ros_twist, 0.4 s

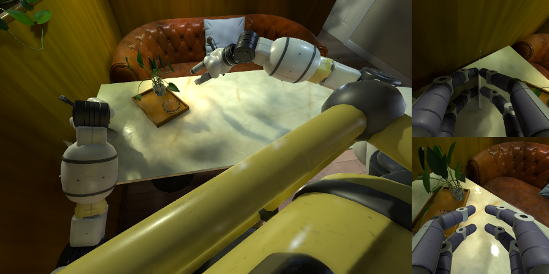R 846 -428 172, 72 26 -64, 34 -94 0, 23, tips 29 -24 235, 29 24 234, -29 24 234, -29 -24 234. L 854 152 122, 75 21 -63, 44 -86 25, 0, tips 29 8 236, 29 -16 237, -29 -12 235, -29 12 236. Camera 132 -38 688, 50 -31 -81, -52 -85 0

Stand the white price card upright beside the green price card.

right_twist: {linear: {x: 0.000, y: 0.000, z: 0.000}, angular: {x: 0.00, y: 0.00, z: 0.00}}
right_gripper: {position: 0.023}
right_thumb: {thumb_x: 0.000, thumb_y: 0.000, thumb_z: 0.000}
right_index: {index_x: 0.000, index_y: 0.000, index_z: 0.000}
right_middle: {middle_x: 0.000, middle_y: 0.000, middle_z: 0.000}
right_ring: {ring_x: 0.000, ring_y: 0.000, ring_z: 0.000}
left_twist: {linear: {x: 0.000, y: 0.000, z: -0.015}, angular: {x: 0.00, y: -0.01, z: 0.01}}
left_gripper: {position: 0.000}
left_thumb: {thumb_x: 0.000, thumb_y: 0.000, thumb_z: 0.000}
left_index: {index_x: 0.000, index_y: 0.000, index_z: 0.000}
left_middle: {middle_x: 0.000, middle_y: 0.000, middle_z: 0.000}
left_ring: {ring_x: 0.000, ring_y: 0.000, ring_z: 0.000}
